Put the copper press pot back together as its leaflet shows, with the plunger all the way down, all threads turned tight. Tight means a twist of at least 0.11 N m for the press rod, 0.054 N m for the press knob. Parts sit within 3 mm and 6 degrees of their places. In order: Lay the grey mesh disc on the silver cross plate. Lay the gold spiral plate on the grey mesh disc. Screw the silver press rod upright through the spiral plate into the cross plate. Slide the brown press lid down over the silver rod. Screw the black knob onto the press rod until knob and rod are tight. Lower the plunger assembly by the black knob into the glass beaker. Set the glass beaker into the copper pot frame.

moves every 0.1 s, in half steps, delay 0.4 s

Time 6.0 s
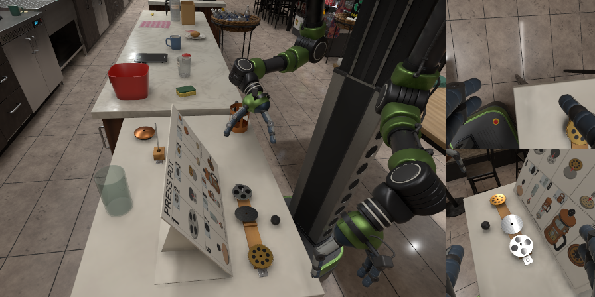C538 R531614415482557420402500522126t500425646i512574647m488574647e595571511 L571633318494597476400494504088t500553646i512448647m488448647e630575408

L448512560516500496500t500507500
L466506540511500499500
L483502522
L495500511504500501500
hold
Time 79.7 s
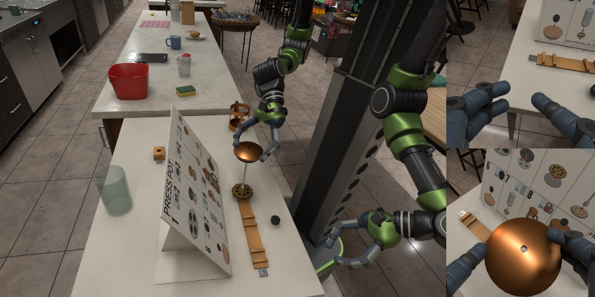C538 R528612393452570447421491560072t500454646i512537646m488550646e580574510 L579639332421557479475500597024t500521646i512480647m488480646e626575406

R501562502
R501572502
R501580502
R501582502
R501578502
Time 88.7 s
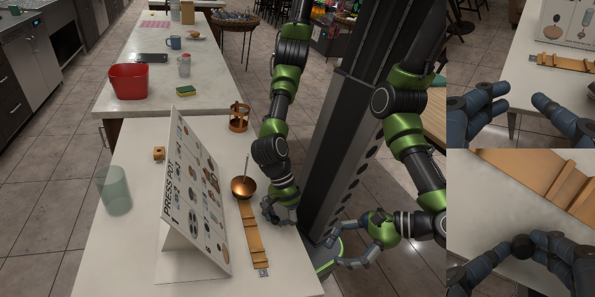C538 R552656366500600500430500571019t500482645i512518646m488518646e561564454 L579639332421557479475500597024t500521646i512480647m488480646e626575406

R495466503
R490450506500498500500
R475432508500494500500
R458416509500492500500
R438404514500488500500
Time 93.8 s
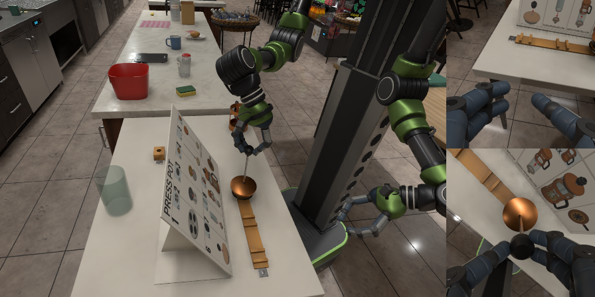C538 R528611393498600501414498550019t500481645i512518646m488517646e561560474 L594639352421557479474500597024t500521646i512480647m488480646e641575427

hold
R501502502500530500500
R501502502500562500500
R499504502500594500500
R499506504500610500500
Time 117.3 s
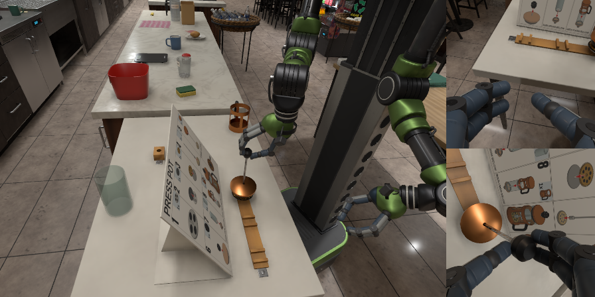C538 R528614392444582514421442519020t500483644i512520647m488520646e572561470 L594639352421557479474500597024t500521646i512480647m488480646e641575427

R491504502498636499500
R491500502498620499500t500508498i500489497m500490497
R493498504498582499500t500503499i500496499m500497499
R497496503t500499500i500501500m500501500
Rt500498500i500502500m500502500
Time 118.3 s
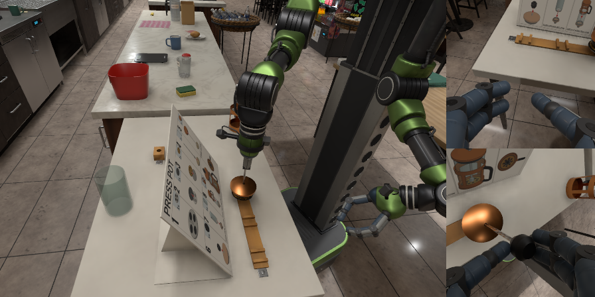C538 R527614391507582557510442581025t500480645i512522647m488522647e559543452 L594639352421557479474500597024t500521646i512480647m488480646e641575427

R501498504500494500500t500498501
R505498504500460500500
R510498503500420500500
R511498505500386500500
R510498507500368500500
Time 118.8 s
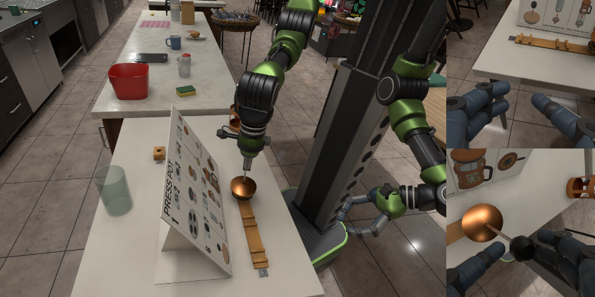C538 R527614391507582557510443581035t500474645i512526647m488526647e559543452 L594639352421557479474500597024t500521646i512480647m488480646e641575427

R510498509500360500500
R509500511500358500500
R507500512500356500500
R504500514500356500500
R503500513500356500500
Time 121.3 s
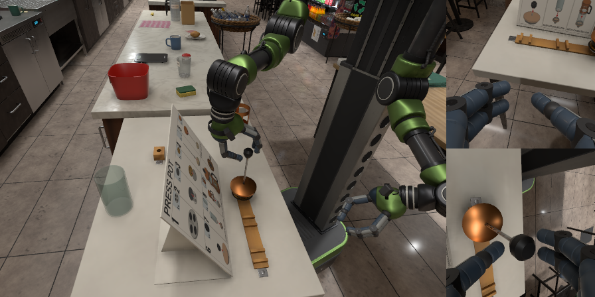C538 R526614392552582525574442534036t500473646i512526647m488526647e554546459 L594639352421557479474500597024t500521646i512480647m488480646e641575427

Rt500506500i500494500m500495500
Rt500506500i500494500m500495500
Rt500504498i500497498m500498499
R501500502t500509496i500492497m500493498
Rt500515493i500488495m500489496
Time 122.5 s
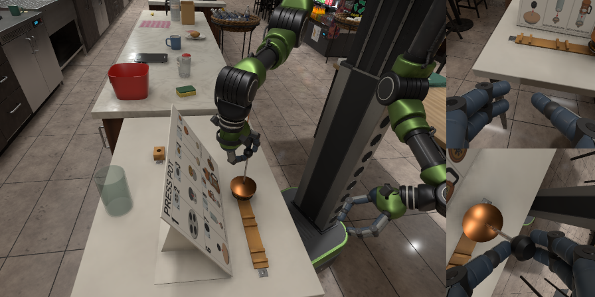C538 R526614392541582541558442558020t500482645i512519647m488520646e554542454 L594639352421557479474500597024t500521646i512480647m488480646e641575427

R498506516500634500500
R501506517499642502500
R504506516500644500500
R506506516500644500500
R508506515502644501500
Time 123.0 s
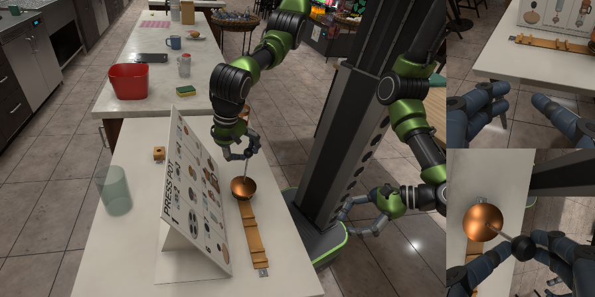C538 R526614392555582516579442523020t500483645i512520647m488521646e554550462 L594639352421557479474500597024t500521646i512480647m488480646e641575427

R511506511502646501500
R512506510502646499500t500513495i500486495m500486495
R512506508501644498500
R513506506501644498500
R512506503501644498500
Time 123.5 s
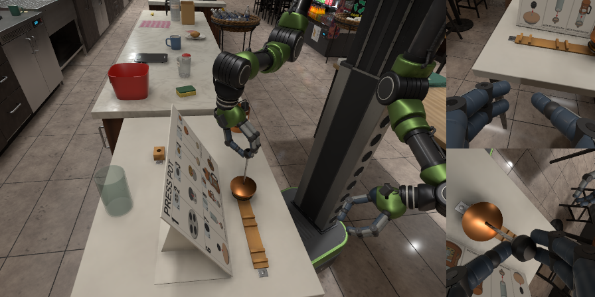C538 R527614393543582462562442447020t500483645i512520647m488521646e561562477 L594639352421557479474500597024t500521646i512480647m488480646e641575427

R510506501502646499500
R511506499502646499500
R510506494501644498500
R508506494500644500500
R506506493500644500500
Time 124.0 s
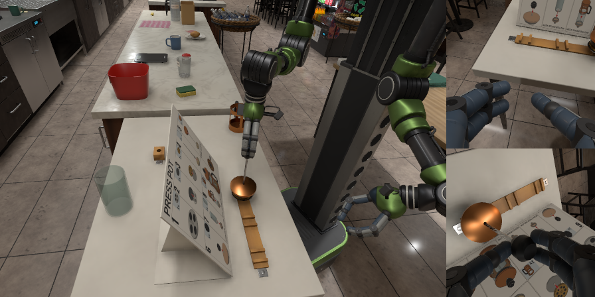C538 R528614393486581444480442421019t500483645i512519647m488520646e572568486 L594639352421557479474500597024t500521646i512480647m488480646e641575427

R504506493501646498500
R502506492499646498500
R498506493499644498500
R495506495498644499500
R492506498498644499500
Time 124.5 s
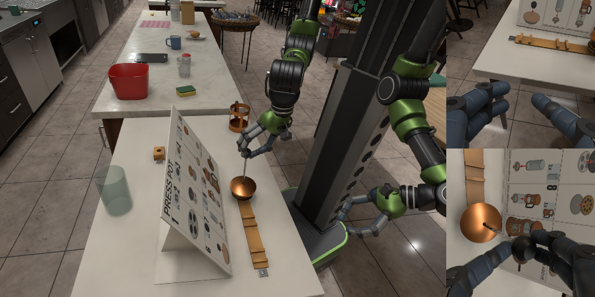C538 R528614392443581488420442483019t500483644i512520647m488520646e574565477 L594639352421557479474500597024t500521646i512480647m488480646e641575427

R492506500498644499500t500512496i500485495
R491504502498636499500
R491500502498620499500t500509497i500489496m500489497
R493498504498580499500t500503499i500496499m500496499
R497496503498540499500t500499500i500501500m500501500
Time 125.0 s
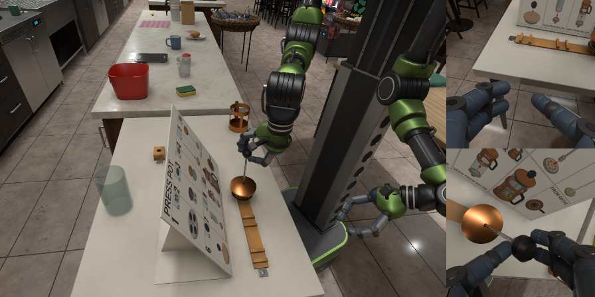C538 R528614391469582549457442570019t500483644i512520647m488521646e565549456 L594639352421557479474500597024t500521646i512480647m488480646e641575427

R501496504t500498500i500503500m500502500
Rt500498500i500504500m500504500
Rt500497500i500504500m500504500
Rt500493500i500505500m500506500
Rm500502500
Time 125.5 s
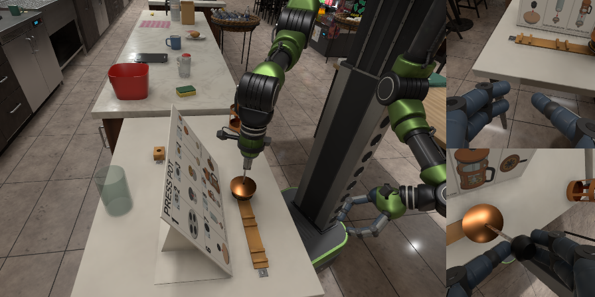C538 R527614391507582557510443581022t500481645i512520647m488521646e559543452 L594639352421557479474500597024t500521646i512480647m488480646e641575427

Rt500495500i500502500m500501500
R501498504500494500500
R505498504500460500500
R509498505500420500500
R513500506500386500500
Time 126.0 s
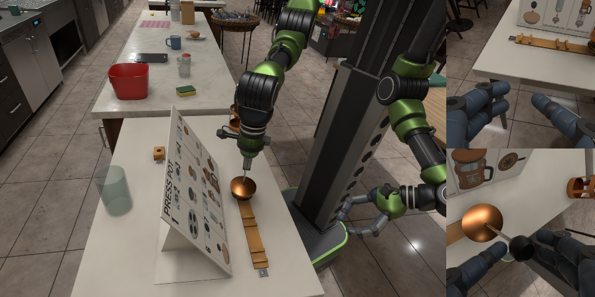C538 R527614391507582557510443581035t500474645i512526647m488527646e559543452 L594639352421557479474500597024t500521646i512480647m488480646e641575427

R512498508500368500500
R512498510500360500500
R509498511500358500500
R507500512500356500500
R504500514500356500500
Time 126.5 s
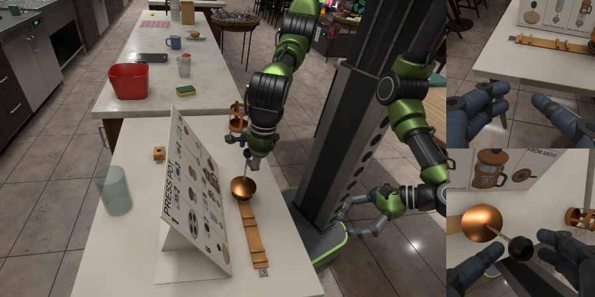C538 R528614392479582553469443576036t500473645i512526647m488527646e566550458 L594639352421557479474500597024t500521646i512480647m488480646e641575427

R503500513502356501500
R499500512502358501500
R497500512502358501500
R494500513500358500500
R495500511500356500500
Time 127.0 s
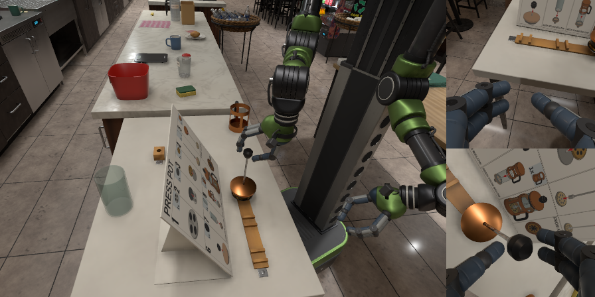C538 R528613392444582510419443516036t500473645i512526647m488527646e573562472 L594639352421557479474500597024t500521646i512480647m488480646e641575427

R493500509500356500500
R492500506500356500500
R491498504500356500500
R491498502502356501500
R492498500502356501500
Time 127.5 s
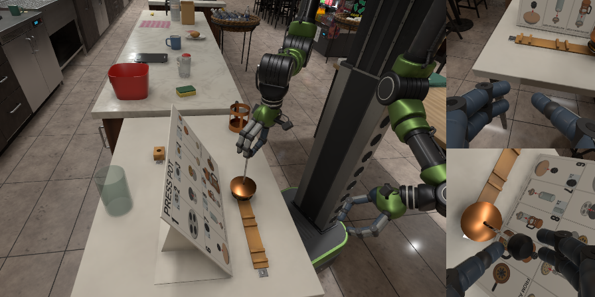C538 R528613393465582454450442435036t500473645i512526647m488527646e574568486 L594639352421557479474500597024t500521646i512480647m488480646e641575427

R492498498500356500500
R492498498500356500500
R495498496499356502500
R497498495499356502500
R500498494499358502500
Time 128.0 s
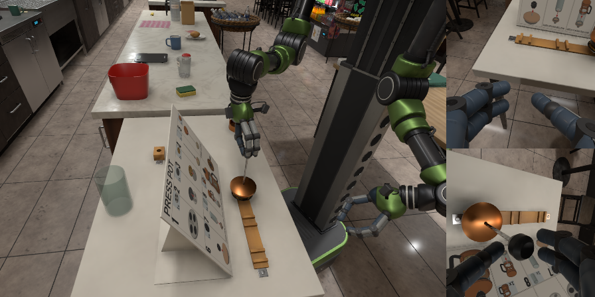C538 R527614393532582452544443431036t500473645i512526647m488527646e563563479 L594639352421557479474500597024t500521646i512480647m488480646e641575427

R502496492499358502500
R504496493499366502500
R504496495498382501500t500503500i500495500m500496500
R502498499498422499500t500504500
R502498501498462499500t500504500i500495500m500496500
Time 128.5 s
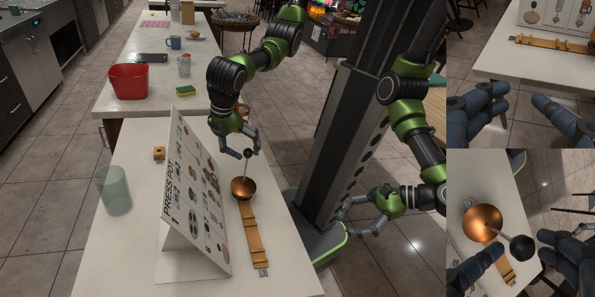C538 R526614392558582501582442500036t500473645i512526647m488527646e555552465 L594639352421557479474500597024t500521646i512480647m488480646e641575427

R501498504500488500500t500504500i500495500m500496500
Rt500504500i500495500m500496500
Rt500504500i500495500m500496500
Rt500504500i500495500m500496500
Rt500502500i500498499m500499500
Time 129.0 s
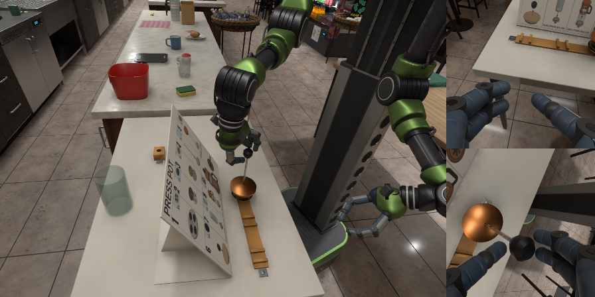C538 R526614391541582540558442557029t500476645i512522647m488523646e554543454 L594639352421557479474500597024t500521646i512480647m488480646e641575427

Rt500507497i500494497m500494498
Rt500512495i500489496m500490497
R501500502t500514494i500488496m500489496
R501502502i500488496m500489496
R501506502499506502500
R500508506499540502500
R497508510500580500500t500512496m500488496
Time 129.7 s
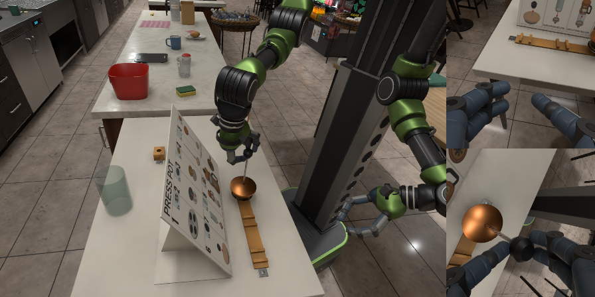C538 R526614392541582541558442558020t500481645i512517646m488519646e554543454 L594639352421557479474500597024t500521646i512480647m488480646e641575427

R496506515498616499500
R498506516500634500500
R501506519500642500500
R503506518500644500500
R506506516502644501500
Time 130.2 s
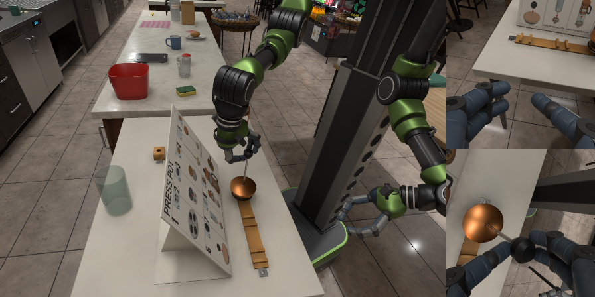C538 R526614392551582527572443538019t500482644i512518646m488520646e554547459 L594639352421557479474500597024t500521646i512480647m488480646e641575427

R509506513502644501500
R509506511502644499500
R510506509501646498500
R510506507501646498500
R513506506501646498500
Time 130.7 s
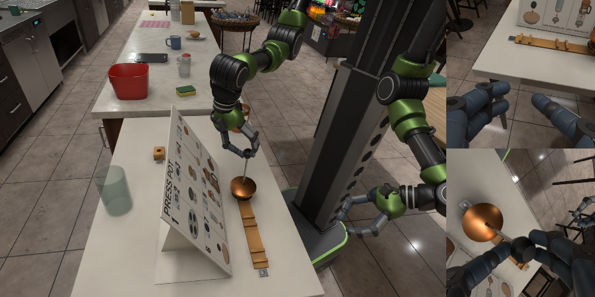C538 R527614393547582467568443454019t500482644i512518646m488520646e561562477 L594639352421557479474500597024t500521646i512480647m488480646e641575427

R513506504501644498500
R512506501501644498500
R511506499502644499500
R509506496501644498500
R508506494501646498500
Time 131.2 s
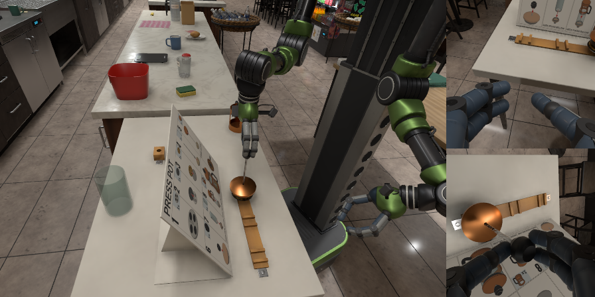C538 R527614393498582442497442418019t500482644i512518646m488520646e570568486 L594639352421557479474500597024t500521646i512480647m488480646e641575427

R506506493501646498500
R504506495501646498500
R500506494500644500500
R497506495500644500500
R495506495498644499500
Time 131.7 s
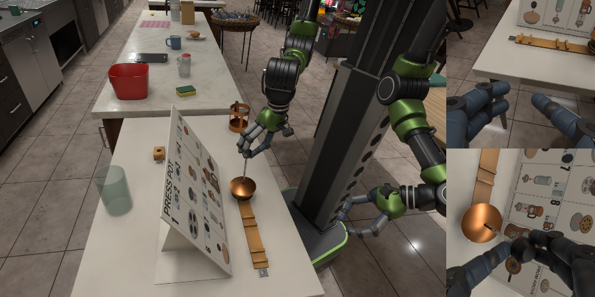C538 R528614392448582476426442466019t500482644i512518646m488520646e574567481 L594639352421557479474500597024t500521646i512480647m488480646e641575427

R492504498498644499500
R492504500498644499500
R491502502498636499500
R491500504498620499500t500508498i500490497m500490497
R495498505498580501500t500503499i500497499m500497499
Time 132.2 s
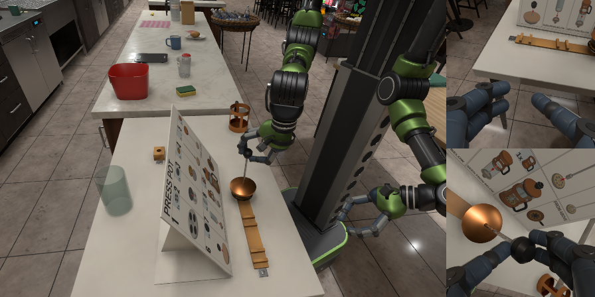C538 R528614391459582541443442558019t500482644i512518646m488520646e567552459 L594639352421557479474500597024t500521646i512480647m488480646e641575427

R499496504499540502500t500499500i500501500m500501500
R503496505t500498500i500502500m500502500
Rt500497500i500503500m500503500
Rt500496500i500504500m500504500
Rt500494500i500507500m500505500
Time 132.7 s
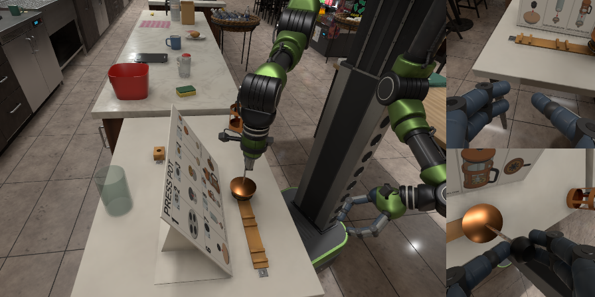C538 R527614391504582557505442582020t500481644i512518646m488520646e560543452 L594639352421557479474500597024t500521646i512480647m488480646e641575427

Rt500495501m500503501
R501498502498494499500i500504500
R503498503498460499500m500501500
R507498504500420500500t500499500
R513498506500386500500
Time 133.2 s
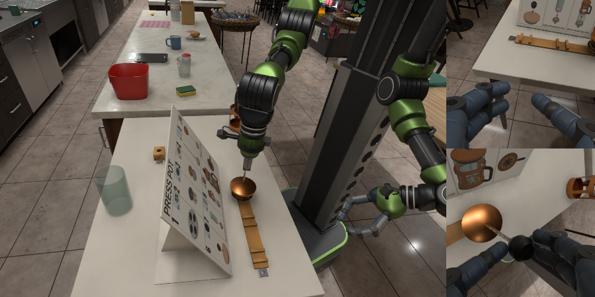C538 R527614391507582557510442581032t500475645i512524647m488525646e560543452 L594639352421557479474500597024t500521646i512480647m488480646e641575427

R512498508500368500500
R512498510500360500500
R509500511500358500500
R507500512500358500500
R504500514502358501500
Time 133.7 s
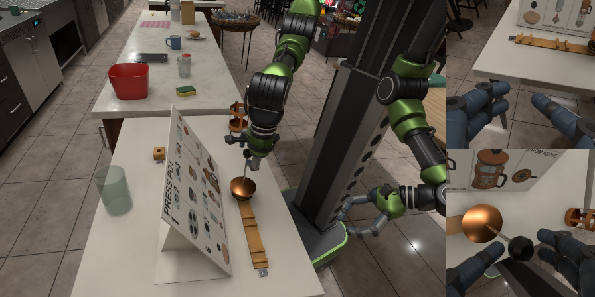C538 R528614391478582553469443576036t500473645i512527647m488526646e566551458 L594639352421557479474500597024t500521646i512480647m488480646e641575427

R503500513502356501500
R501500513502356501500
R497500512500356500500
R495498511500358500500
R495498511502358501500
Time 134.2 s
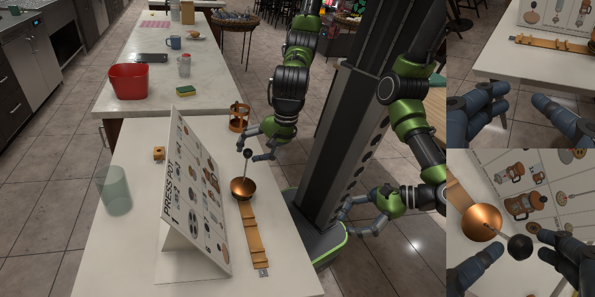C538 R528614392444582510420443516037t500473645i512527647m488527646e573562472 L594639352421557479474500597024t500521646i512480647m488480646e641575427

R493498509502356501500
R492500506502356501500
R491500504500356500500
R491500504500356500500
R491498502500356500500
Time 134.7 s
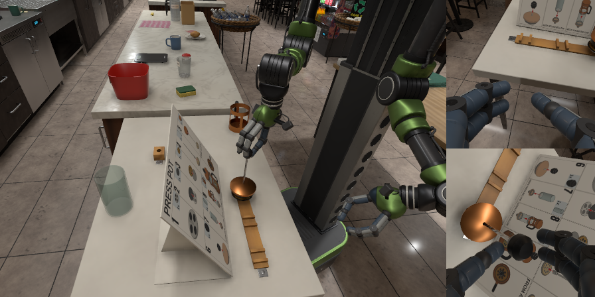C538 R528614393470582451458443430037t500473645i512527647m488527646e573569486 L594639352421557479474500597024t500521646i512480647m488480646e641575427

R492498498500356500500
R493498496500356500500
R495498495499356502500
R495498495499356502500
R500498494499356502500
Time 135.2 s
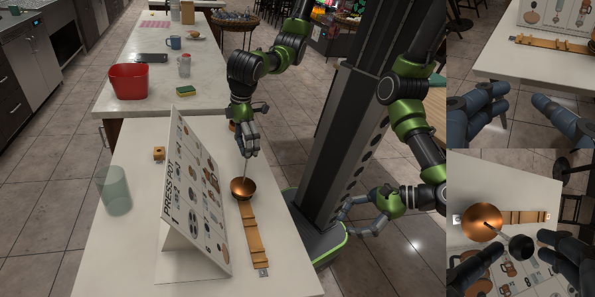C538 R527614393532582452544442431037t500473645i512527647m488527646e563563479 L594639352421557479474500597024t500521646i512480647m488480646e641575427

R502496492499358502500
R504496493499366502500
R504496495499382502500t500504500i500495500m500496500
R502498499498422501500
R502498501498462501500t500504500i500495500m500496500
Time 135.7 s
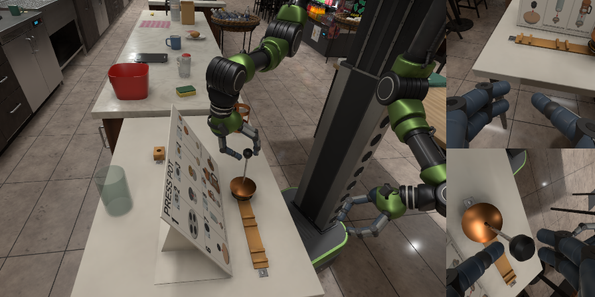C538 R526614392558581501581442500037t500473645i512527647m488527646e555552465 L594639352421557479474500597024t500521646i512480647m488480646e641575427

Rt500504500i500495500m500496500
R501498504500498500500t500504500i500495500m500496500
Rt500504500i500495500m500496500
Rt500504500i500494500m500496500
Rt500499500i500499499m500501500
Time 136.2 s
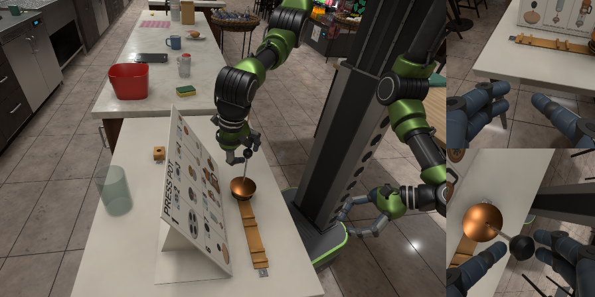C538 R526614391540582541558443558029t500476645i512522647m488523646e554543455 L594639352421557479474500597024t500521646i512480647m488480646e641575427

Rt500505498i500495498m500496499
Rt500511496i500491496m500492497
R501500504t500515494i500488496m500489496
R501504504
R501506504500506500500i500488496
R500508506500540500500m500489497
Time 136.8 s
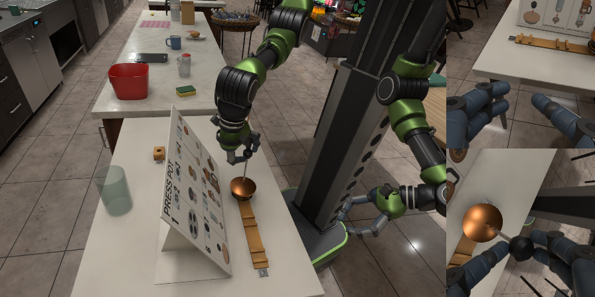C538 R526614392540582541558442558021t500480645i512518647m488519646e554543454 L594639352421557479474500597024t500521646i512480647m488480646e641575427

R497508510500580500500t500512496
R496506513500616500500
R498506516499634502500
R501506517499642502500
R503506518500644500500
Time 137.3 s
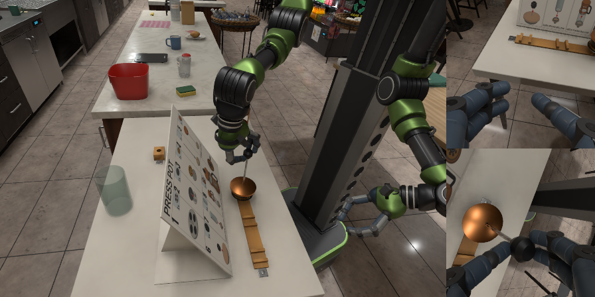C538 R526614392546582535565442549019t500482644i512518646m488520646e554543455 L594639352421557479474500597024t500521646i512480647m488480646e641575427

R506506516500644500500
R508506515502644499500
R511506511502644499500
R512506510502646499500
R512506508502646501500
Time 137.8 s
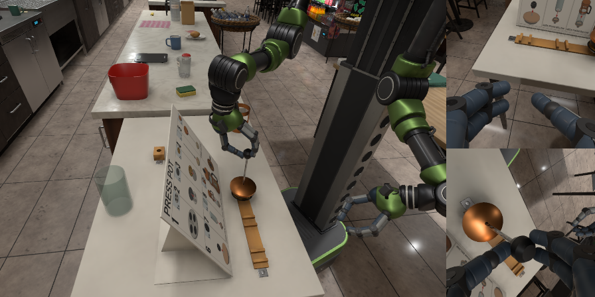C538 R526614393553582478576443470019t500482644i512518646m488520646e557556470 L594639352421557479474500597024t500521646i512480647m488480646e641575427

R513506506500644500500
R512506503501644498500
R510506501501644498500
R511506499501646498500
R509506496501646498500
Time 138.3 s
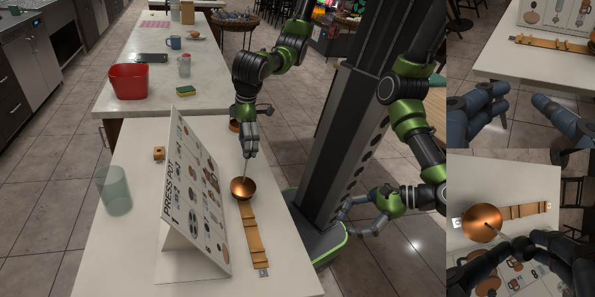C538 R528614393498582442498442418019t500482644i512518646m488520646e570568486 L594639352421557479474500597024t500521646i512480647m488480646e641575427

R508506494501646498500t500511497i500487496m500487496
R506506493501644498500
R504506493501644498500
R502506494501644498500
R498506493501644498500
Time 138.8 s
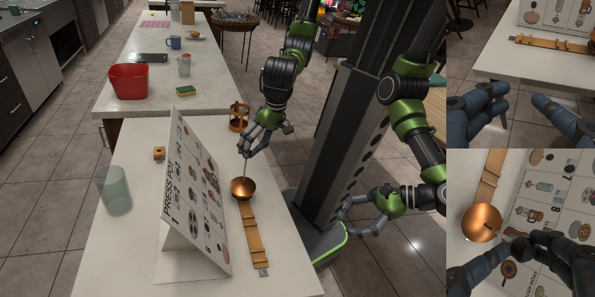C538 R528614393450581470430442459019t500482644i512518646m488520646e574568483 L594639352421557479474500597024t500521646i512480647m488480646e641575427

R495506495498644499500
R492506498498646499500
R492506500498644499500
R491504502498636499500
R491502504498620499500t500508497i500490497m500490497
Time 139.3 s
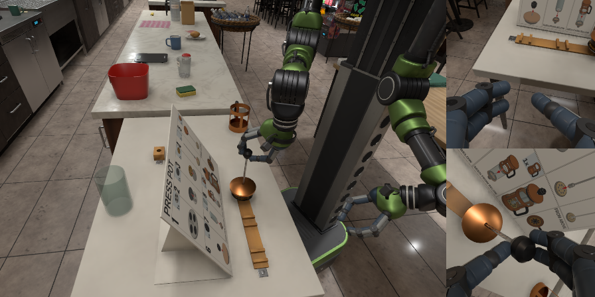C538 R528614391455582537437442551019t500482644i512518646m488520646e569555462 L594639352421557479474500597024t500521646i512480647m488480646e641575427

R495498505498580499500t500503499i500497499m500497499
R498496506498540499500t500499500i500501500m500501500
Rt500498500i500502500m500502500
R503498505499504502500t500497500i500503500m500503500
Rt500496500i500504500m500504500
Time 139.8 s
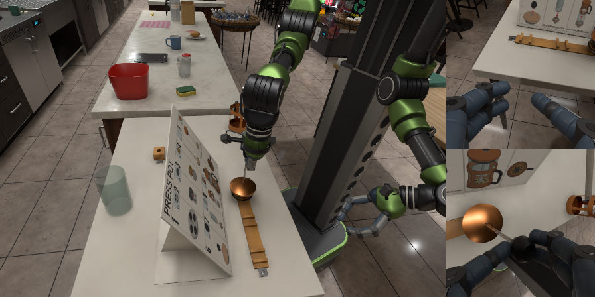C538 R527614391504582557505442582020t500482644i512518646m488520646e560543452 L594639352421557479474500597024t500521646i512480647m488480646e641575427

R501498502t500493500i500507500m500505500
Rt500494501i500505500m500503500
Rm500502500
R501498502500492500500
R505498504500460500500
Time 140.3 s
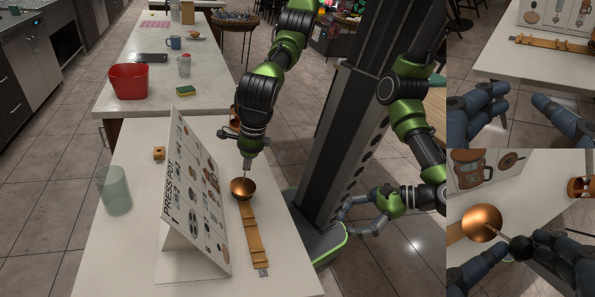C538 R527614391507582557511443581028t500478645i512522647m488524646e559543452 L594639352421557479474500597024t500521646i512480647m488480646e641575427

R509498505500420500500
R513498506500386500500
R512498508500368500500
R512498510500360500500
R509500511500356500500
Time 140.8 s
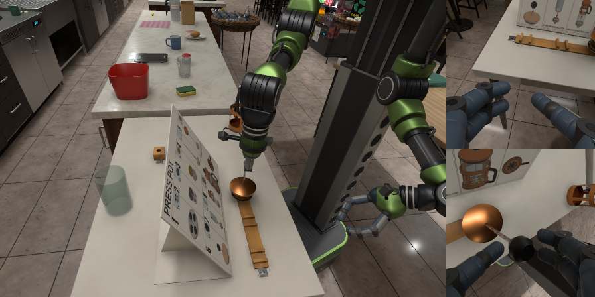C538 R527614391494582557493443582037t500472646i512526647m488526646e562545453 L594639352421557479474500597024t500521646i512480647m488480646e641575427

R507500512500356500500
R504500514502356501500
R503500513502358501500
R499500512502358501500
R497500512502358501500
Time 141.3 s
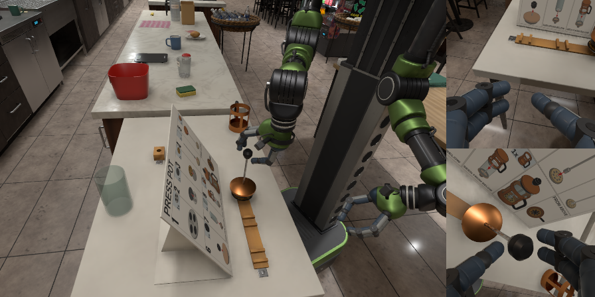C538 R528614392450582528429443541037t500472646i512526647m488526646e570557464 L594639352421557479474500597024t500521646i512480647m488480646e641575427

R494498513502356501500
R495498511501356498500
R493498509501356498500
R492500506500356500500
R491500504500356500500
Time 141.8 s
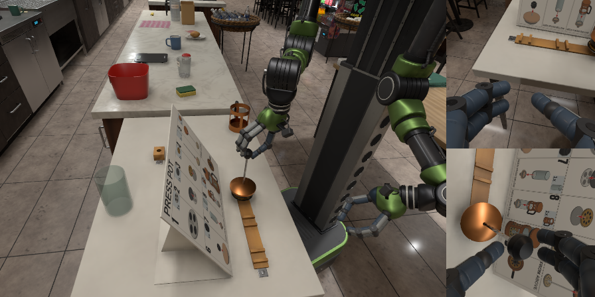C538 R528614393456582463437442448037t500472646i512526647m488526646e574568484 L594639352421557479474500597024t500521646i512480647m488480646e641575427

R491500502500356500500
R492498500500356500500
R492498498499356502500
R492498498499356502500
R495498496499356502500
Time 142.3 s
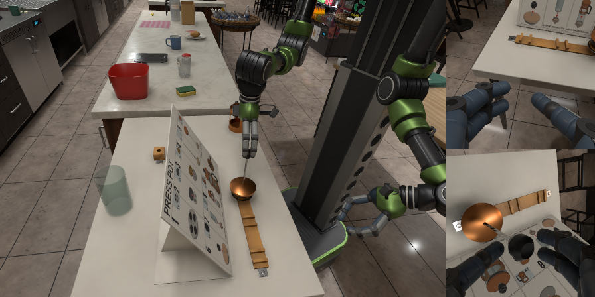C538 R527614393508582443510442419037t500472646i512526647m488526646e570568485 L594639352421557479474500597024t500521646i512480647m488480646e641575427

R497498495499358502500
R500498492499358502500
R502496492499358502500
R504496493499366502500
R504496495499380502500t500504500i500496500m500496500
